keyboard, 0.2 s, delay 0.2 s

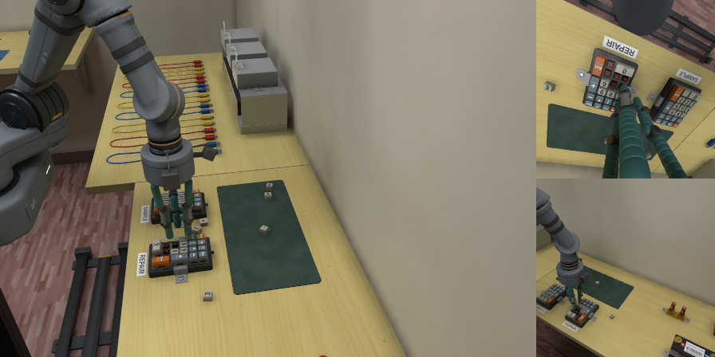R -201 635 790, 0 100 0, -96 0 27, 30. Base. Camera 687, 0 54 84, 100 1 0

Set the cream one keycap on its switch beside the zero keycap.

> f3
